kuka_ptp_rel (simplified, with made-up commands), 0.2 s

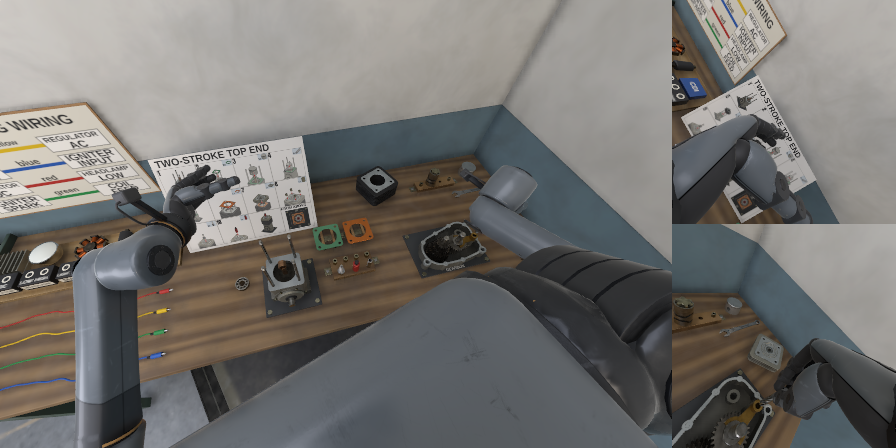R joints -48 51 16 124 15 -81 99, 256 -588 174, -1 0 -100, 3 -100 0, 0, tips 17 38 123, 24 52 124, 6 53 125, -14 43 56. L joints 2 16 -12 119 -147 47 -89, 548 0 357, 37 -92 -10, -83 -38 40, 96, tips 17 13 122, 29 -106 123, 6 -107 125, -18 -107 121. Torso joints 777. Base. Camera 111 -34 739, 48 -27 -83, -48 -88 0

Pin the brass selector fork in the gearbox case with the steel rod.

R: PTP_REL {A1 -0.16, A2 -0.51, A3 -0.79, A4 -0.32, A5 -0.98, A6 0.61, A7 0.45}
R: SET_thumb({thumb_x -1.0, thumb_y -3.0, thumb_z 1.0})
R: SET_index({index_x 0.0, index_y 1.0, index_z 1.0})
R: SET_middle({middle_x 0.0, middle_y 1.0, middle_z -0.7})
L: PTP_REL {A1 -0.15, A2 0.07, A3 0.04, A4 0.20, A5 0.07, A6 -0.01, A7 -0.01}
